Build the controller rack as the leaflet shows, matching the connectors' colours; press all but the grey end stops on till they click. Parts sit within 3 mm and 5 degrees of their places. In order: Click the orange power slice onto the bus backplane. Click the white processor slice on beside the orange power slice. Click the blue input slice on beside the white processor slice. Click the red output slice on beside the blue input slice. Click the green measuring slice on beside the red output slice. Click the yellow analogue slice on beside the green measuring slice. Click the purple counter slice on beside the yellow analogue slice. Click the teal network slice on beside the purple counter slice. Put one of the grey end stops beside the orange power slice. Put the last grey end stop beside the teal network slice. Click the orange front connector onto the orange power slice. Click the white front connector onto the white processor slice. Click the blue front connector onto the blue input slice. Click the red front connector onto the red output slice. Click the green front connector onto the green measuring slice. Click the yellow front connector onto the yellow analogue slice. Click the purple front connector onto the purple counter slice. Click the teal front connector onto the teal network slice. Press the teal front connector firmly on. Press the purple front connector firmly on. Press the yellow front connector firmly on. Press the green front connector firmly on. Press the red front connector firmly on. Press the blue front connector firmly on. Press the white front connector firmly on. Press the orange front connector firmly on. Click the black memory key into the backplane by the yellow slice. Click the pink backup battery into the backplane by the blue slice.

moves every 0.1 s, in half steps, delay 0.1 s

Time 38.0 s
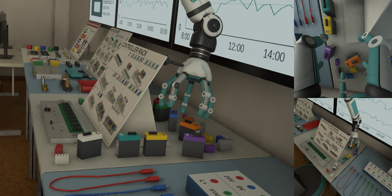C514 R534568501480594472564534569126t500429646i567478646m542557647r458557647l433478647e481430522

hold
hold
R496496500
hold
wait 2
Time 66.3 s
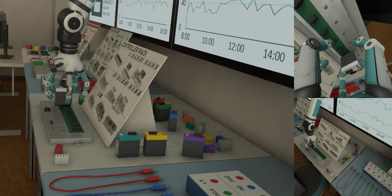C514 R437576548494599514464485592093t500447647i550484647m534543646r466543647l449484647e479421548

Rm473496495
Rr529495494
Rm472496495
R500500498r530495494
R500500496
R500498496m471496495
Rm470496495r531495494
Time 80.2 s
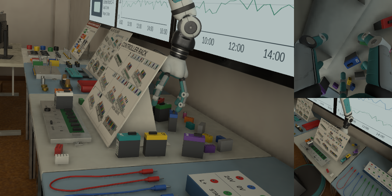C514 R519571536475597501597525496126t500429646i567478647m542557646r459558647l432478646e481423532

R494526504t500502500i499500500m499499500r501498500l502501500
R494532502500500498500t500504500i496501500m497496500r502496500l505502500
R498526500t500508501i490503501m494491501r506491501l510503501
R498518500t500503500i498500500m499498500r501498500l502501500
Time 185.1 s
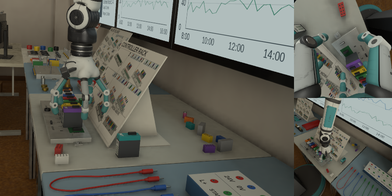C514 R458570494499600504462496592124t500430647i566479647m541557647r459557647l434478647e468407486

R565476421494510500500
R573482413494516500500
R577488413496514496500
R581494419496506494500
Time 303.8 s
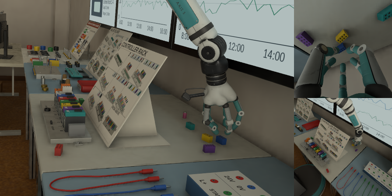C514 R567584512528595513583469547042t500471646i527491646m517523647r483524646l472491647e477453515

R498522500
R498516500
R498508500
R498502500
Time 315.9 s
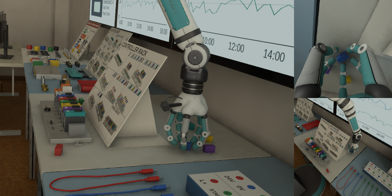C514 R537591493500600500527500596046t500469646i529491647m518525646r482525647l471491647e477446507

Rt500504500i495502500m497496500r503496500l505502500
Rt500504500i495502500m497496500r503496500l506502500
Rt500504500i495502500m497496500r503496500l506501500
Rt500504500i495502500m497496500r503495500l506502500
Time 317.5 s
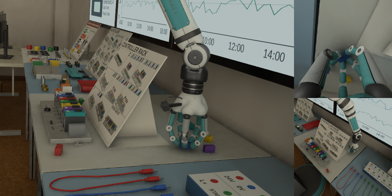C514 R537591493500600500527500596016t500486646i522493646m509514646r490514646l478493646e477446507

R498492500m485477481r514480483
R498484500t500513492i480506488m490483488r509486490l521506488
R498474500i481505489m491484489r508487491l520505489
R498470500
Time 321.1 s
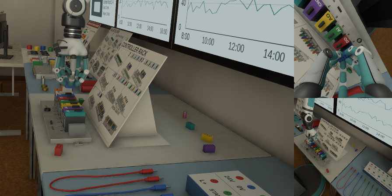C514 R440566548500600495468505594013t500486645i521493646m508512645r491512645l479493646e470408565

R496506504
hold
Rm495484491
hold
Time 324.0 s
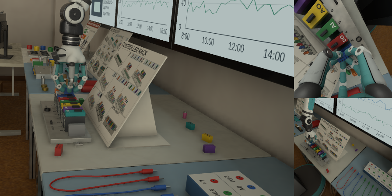C514 R439572550500600498467502594013t500486645i521493645m508512645r491512645l479493646e471414567

R498512498
R498514498
R498514498t501520487m492478486r506484490
Rt500519488i474509483m484478481r514480483l527509482
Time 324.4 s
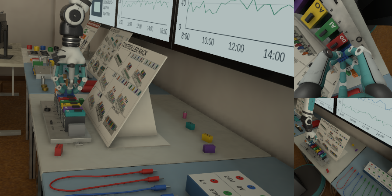C514 R439573550500600498467502594012t500486645i521493645m508511645r491512644l479493646e471415567

hold
R498504496
R498498498
R498498498
Rt500516490i476507486m488480485r511482486l525507485
Rt500518489i475508484m487479483r512481485l526507484
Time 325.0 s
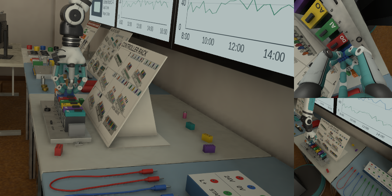C514 R439573550500600498467502594013t500486645i521493645m508512645r492512644l479493646e471415568

Rt500513492i481505489m491484488r508486490l520505489
Rt500510495i485504493m493487492r506489493l515504492
Rt500503499i495502498m497496498r502496498l506502498
Rt500500499i500501500m499500500r501500500l500501500
R500498496t500500499i500500499m500500499r500500499l500500499
R500496496t500501499i499501499m499499499r501499499l502501499
Ri499500499m499498499l501500499
R498494496t500499500i500500499m500500499r500500499l500499500
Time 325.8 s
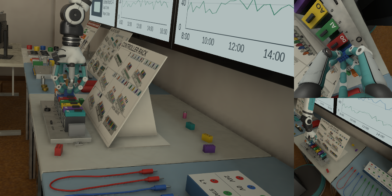C514 R439572550500600498467502594017t500484646i523493646m509514646r491514645l477493646e471414567

R498490496t500494500i504498500m503503499r497503499l496498500
R500486496t500489500i507497500m507507499r494506500l494497499
R500486498t500491501m508508500r493507501l493497500
R500486498i503499501m505505501r496505502l497499500
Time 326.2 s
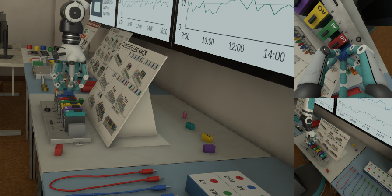C514 R439570550500600498467502594028t500477646i527491646m512518645r488518645l473491646e471413567

R498490498i500500501r498502502l500500501
Ri498501500m500500501l502501500
Ri497501500l503501500
Ri497501500l503501500
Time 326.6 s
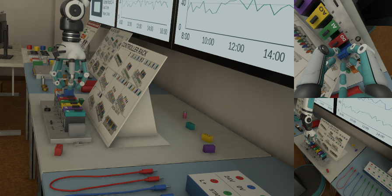C514 R439569550500600498467502594037t500474647i528491646m516522646r485521647l472491646e470411566

Ri497501500l503501500
hold
hold
R500486488500508498500t500496500i503499500m502503500r498503500l497499500
R502472474500518498500t500495500i504499500m503504500r497504500l495499500
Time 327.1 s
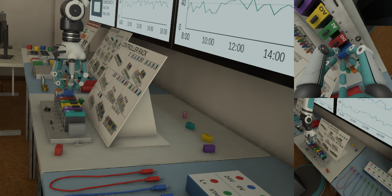C514 R439569550500600498467502594036t500474647i525492646m516521646r485521647l475492646e470411566

R507474448502534500500
R509484424504548500500
R511496410502556500500
R511504408500558500500
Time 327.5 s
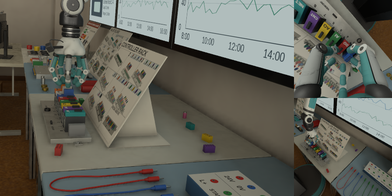C514 R440564540500600499491501600046t500469647i529491646m518525646r482525647l471491646e476407548

R509508410500560500500
R509508408500562498500
R511510402500562498500
R513514396500566500500
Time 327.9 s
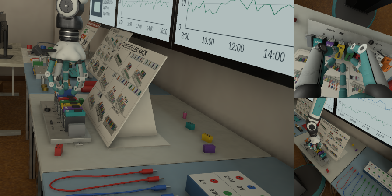C514 R443566519500600500536500593046t500469647i529491646m518525646r482525647l470491646e478408513

R513516392498570500500
R515518388498574500500
R515520384500574500500
R513526384500570500500
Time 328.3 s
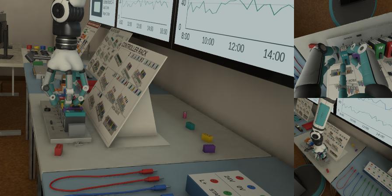C514 R447570496500600500579500561046t500469647i529491646m518525646r482525647l470491646e467408483

R513532390498566500500
R511536408498554502500
R509538430498540500500
R507534458498524500500
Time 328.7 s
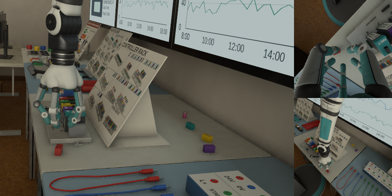C514 R450577472500600501599500517046t500469647i529491646m518525646r482525647l470491646e455412467

R504526478498512500500
R500514492
R498504500500502500500
hold
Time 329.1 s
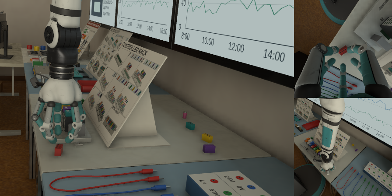C514 R451583465500600500600500504046t500469647i529491646m518525646r482525647l470491646e453418463

hold
hold
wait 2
R500498504
hold
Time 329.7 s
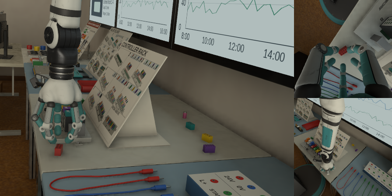C514 R451583465500600500600500504046t500469647i529491646m518525646r482525647l470491646e453418463

R498498504
hold
hold
R498514502
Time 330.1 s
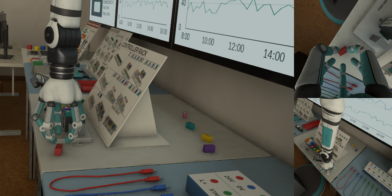C514 R451583466500600500600500504046t500469647i529491646m518525646r482525647l470491646e453418463

R498528504
R498532504
R500528502
R500518502
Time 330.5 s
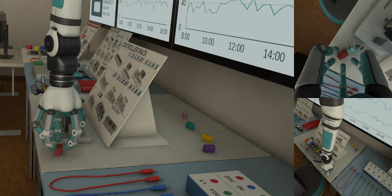C514 R451589466500600500600500504046t500469647i529491646m518525646r482525647l470491646e454423463

R498510502
hold
R498500500
Rt500502500i499500500m499499500r501498500l501500500
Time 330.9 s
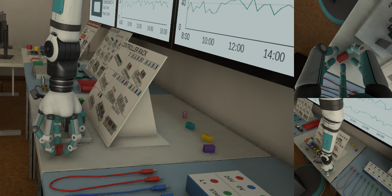C514 R451591466500600500600500504046t500469647i529491646m518525646r482525647l470491646e454426463

Rt500505500i496501500m497496500r503495500l504501500
Rt500505500
Rt500505500i496501500m497496500r504495500l504501500
Rt500505500i495501500m497496500r504495500l504501500
Rt500505500i496501500m497496500r504495500l504501500
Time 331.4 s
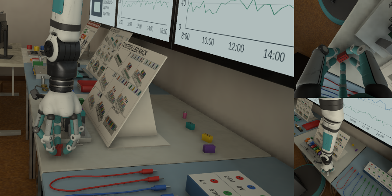C514 R451591466500600500600500504036t500474647i526492646m516522646r485521647l474492646e454426463

Rt500505500i495502500m497496500r504495499l504501500
Rt500505500i495502500m497496500r504495499l505501500
Rt500505500i500500499m497496500r504495500l500499500
Rt500505500i500500499m497496500r503496500l500500499
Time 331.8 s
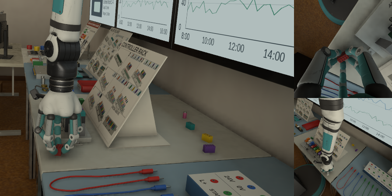C514 R451591466500600500600500504024t500480647i522493647m513517647r489515647l477493647e454426463

Rt500505500m497496500r500500499l500500499
Rt500505500m497496500r499501499
Rt500501500m499499500r501499499
Rt500508495i488504495m493490493r509488493l511504495
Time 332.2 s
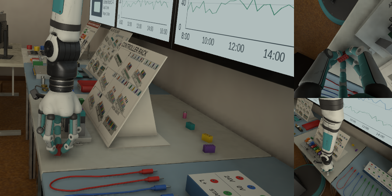C514 R451591466500600500600500504018t500485647i523493647m510514647r490515647l476492647e454426463

Rt500515490i478507488m487481485r515479485l522507488
Rt500521486i472509482m483476479r518474479l528509482
Rr516476481
R500492502m486478481r514477481
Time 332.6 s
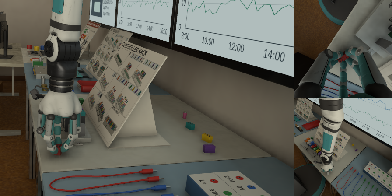C514 R451591466500600500600500504012t500486646i521494646m508512645r493512645l479494646e454426463

R500486502m486478482r514477482l526507484
R498476502
R498470502
R498478500
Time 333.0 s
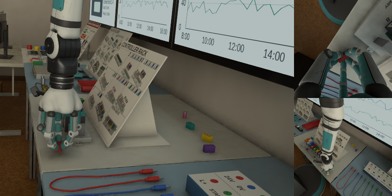C514 R451588466500600500600500504012t500486646i521494646m508512645r493512645l479494645e454424463

hold
hold
R500498500t500521486m487478482r513476482l526507483
hold
hold
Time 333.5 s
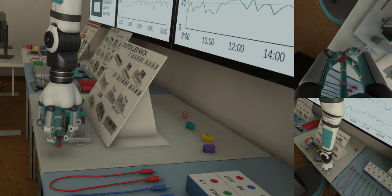C514 R451585466500600500600500504012t500486646i521494646m508512645r493511646l479493645e453421463

R496482510500492500500
R494466524500482500500
R489454550500466500500
R485450574500448500500i473507482r512476482
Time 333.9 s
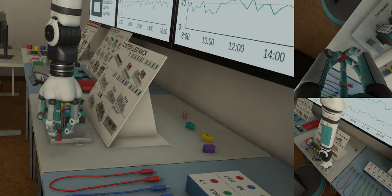C514 R450581469500600500599500514012t500486646i521494646m508512645r493511646l479493645e454417464

R481452590500436500500
R481458596500430500500m488478483l527506483
R483466598500426500500
R485472600502426500500
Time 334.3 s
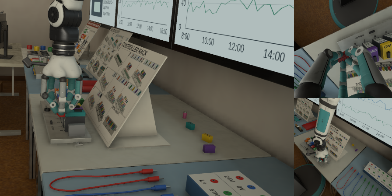C514 R446571489499600500580501560012t500486646i521494646m508512645r493511646l479493645e462409476

R489476600502426500500
R491480600500428500500
R491484598500430500500
R491486594500432500500m489478484r511476483l527507483
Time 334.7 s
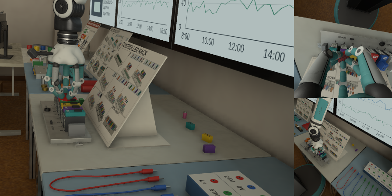C514 R444566511499600499536501593012t500486646i521494646m508512645r493511646l479493645e474407498

R491490590500436500500
R493494586498438500500
R493500578498444500500
R493508568500452500500
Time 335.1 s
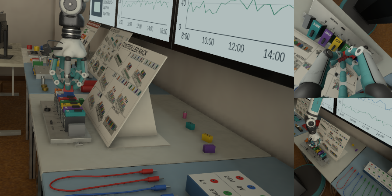C514 R443564531500600497487503599012t500486646i521494646m508512645r493511646l479493645e478406532

R493514548500464502500
R496518526500478502500
R500516512502490500500
hold
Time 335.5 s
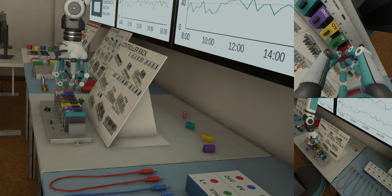C514 R442568540499600496464504593012t500486646i521494646m508512645r493511646l479493645e476409552

hold
Rt500521485m490478484r510476483l527507482
hold
hold
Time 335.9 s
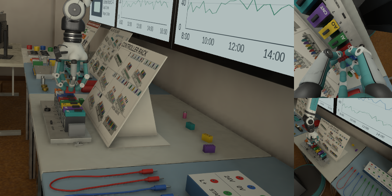C514 R442568541500600497464503593012t500486646i521494646m508512645r492511646l479493645e476410553

hold
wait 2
R500498494
Ri472506482m491478485r509477484
hold
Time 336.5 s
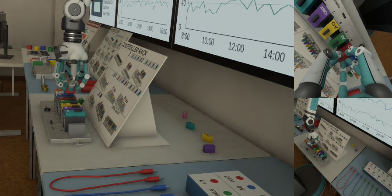C514 R442568540500600497464503593012t500486646i521494645m508512645r492511646l479493645e476410552

R498500498
hold
R498500498500498500500
R498504500
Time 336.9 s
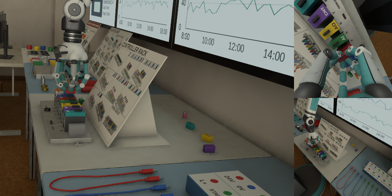C514 R442568540500600497464503593012t500485646i521493646m508511645r492511646l479493645e476410552

R498508500502498498500
R498508500
R498508498
R498508498
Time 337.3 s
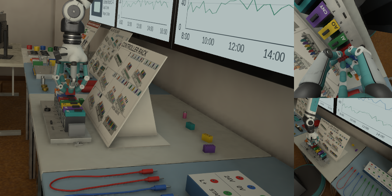C514 R442570540500600497463502593012t500485646i521493646m508511645r492511646l479493645e476412552

R498508498
R500508498
R500508498t500522485i472507482m492479485r508477485l528506482
hold
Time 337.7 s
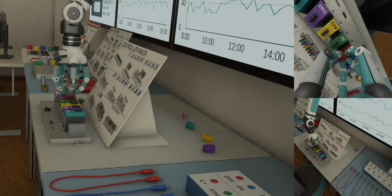C514 R442571540501600498463502593012t500485646i521493646m508511645r493511645l479493645e477414552

hold
R500508498
hold
hold
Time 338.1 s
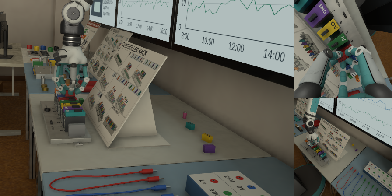C514 R442571540501600498463502593011t500485646i521493645m508511645r493511645l479493645e477414552

R500512498m493479486r507478486l527507483
R498516498
R496518498t500520487i474509482m485479481r516477480l526509483
R496516496
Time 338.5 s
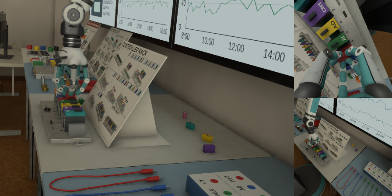C514 R442572541501600498463502593012t500485646i521493645m508511645r492511645l479493645e477415552

hold
R496508496500500502500
R496504496
R496498496
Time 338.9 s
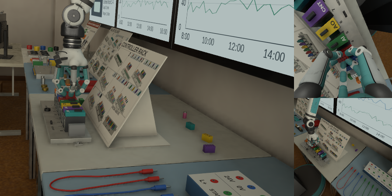C514 R442573541500600498463502593011t500486646i521494645m507512645r493511645l479494645e477415552

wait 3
Rt500510494i486504493m492488492r508488491l514504493
Rt500501500i499500500m500499500r500499500l501500500
Rt500499500i501500500m500501500r500501500l499500500
hold
Rt500499499i500500499m500500499r500500499l500500499
hold
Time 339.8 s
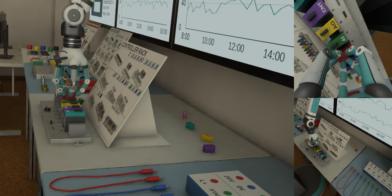C514 R442573541500600498463502593016t500484646i522494646m508514646r492514646l476493646e477415552

Rt500498499i502499499m502501499r499501499l499499499
R498498498t500497500i503499500m503502500r498502500l498499500
Rr498502499
Ri501500501m502501500l499499500
R500498498t500495501i503499501m503504501r496506501l497498501
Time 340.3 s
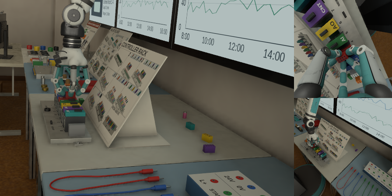C514 R442573540500600498463502593021t500481646i524493645m510516645r491515645l474492645e477415552

R500494496t500494501m504504501r494507502l496498501
R500492496i502499501m504504501r494507502
R500492498t500497500m503503501r494506502l499500501
R500490498i499500501
